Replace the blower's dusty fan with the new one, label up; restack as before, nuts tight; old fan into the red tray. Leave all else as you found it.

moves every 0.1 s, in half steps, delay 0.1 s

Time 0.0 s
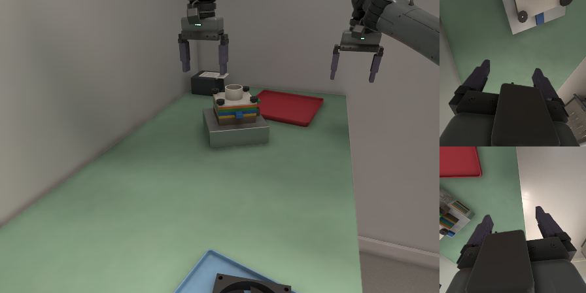C529 R594563455500600500594500467094e615535371 L488550436500600500595500467094e425463405

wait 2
Re512498505
hold
Re516496508
hold
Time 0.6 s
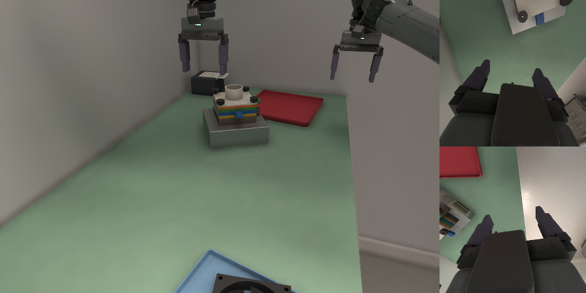C529 R594563455500600500594500467094e618534372 L488550436500600500595500467094e425463405

hold
hold
B500500501
B501500505
B502499512
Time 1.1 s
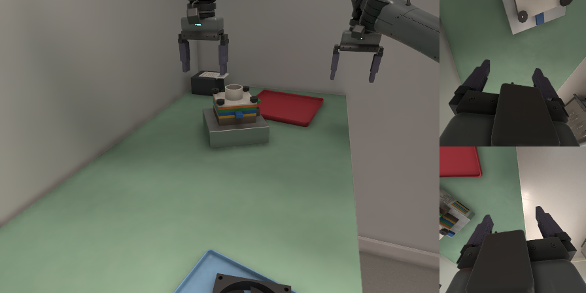C529 R594563455500600500595500468094e618534373 L488550435500600500595500468094e425463404

B503499520
B503499527
B504498535
B506498542
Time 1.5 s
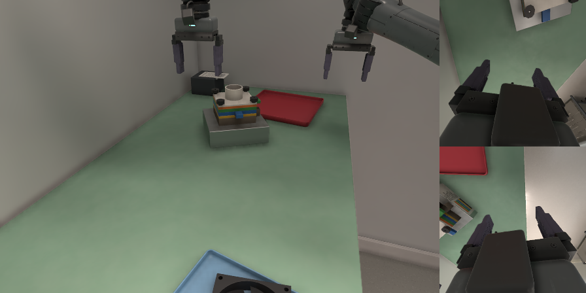C529 R587563458500600500597500474094e616534379 L482550431500600500597500474094e422463394

B507498548
B507497553
B508497559
B509497564
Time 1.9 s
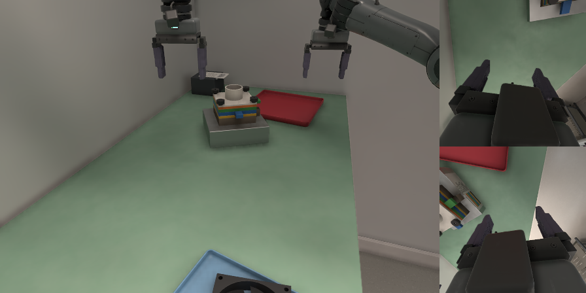C529 R571563464500600500599500489094e612534391 L472550421500600500599500490094e417463374

B510497569
B510497573
B510497575
B511497578
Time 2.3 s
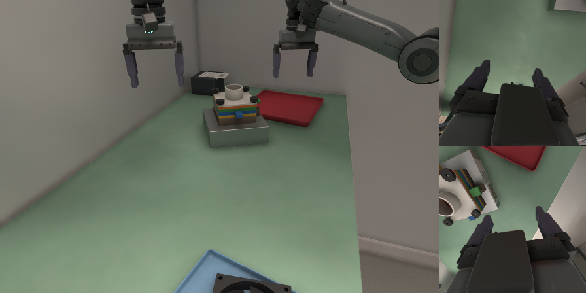C529 R547563467500600500599500511094e603534405 L460550404500600500599500512094e417463345

B511496580
B511496581
B511497581
B511497581
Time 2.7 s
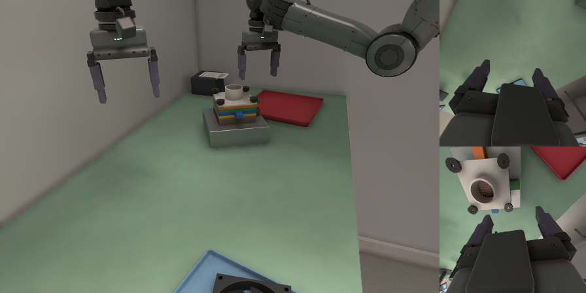C529 R520563465500600500593500536094e589534418 L451550382500600500593500536094e424463314

B511496580
B511496578
B511497576
B510497573
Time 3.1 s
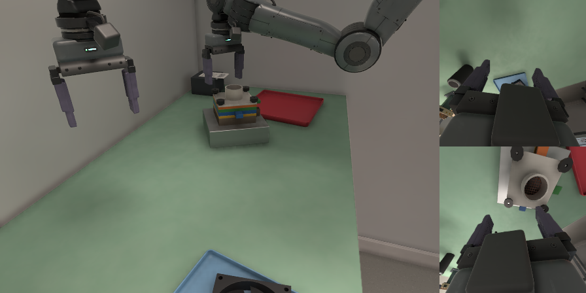C529 R492563454500600500580500560094e573534428 L448550356500600500580500560094e439463286

B509497569
B509497564
B508497559
B508497554
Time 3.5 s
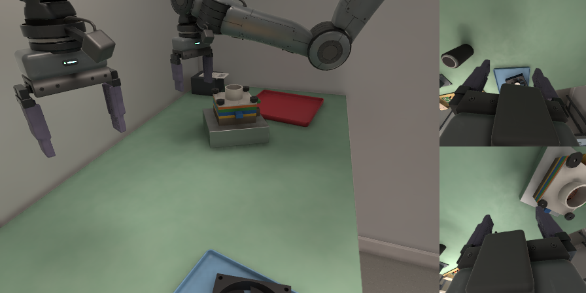C529 R475563443500600500568500573094e559534432 L450550338500600500568500573094e455463267

B507498548
B506498541
B504499534
B503499527
